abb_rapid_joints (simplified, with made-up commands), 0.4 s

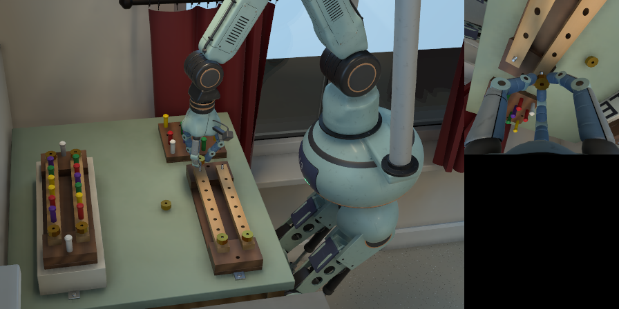R joints -10 14 125 -4 32 10, 359 63 90, 0 -1 -100, 100 5 0, 20, tips 0 -18 146, 16 9 146, -16 9 145. Torso joints 242. Base. Camera 659 1476 1155, -21 -78 -59, -97 22 5
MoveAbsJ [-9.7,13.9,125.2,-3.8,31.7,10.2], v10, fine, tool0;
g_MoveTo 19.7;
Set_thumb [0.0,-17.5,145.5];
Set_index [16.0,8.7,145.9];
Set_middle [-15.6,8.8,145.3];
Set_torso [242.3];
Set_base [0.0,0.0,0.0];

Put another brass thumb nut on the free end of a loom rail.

MoveAbsJ [-9.9,14.5,125.2,-4.1,31.1,10.8], v10, fine, tool0;
g_MoveTo 4.4;
Set_thumb [0.0,-1.5,137.5];
Set_index [-6.0,-3.3,132.9];
Set_middle [4.4,-2.2,133.3];
Set_base [-0.2,0.0,0.0];
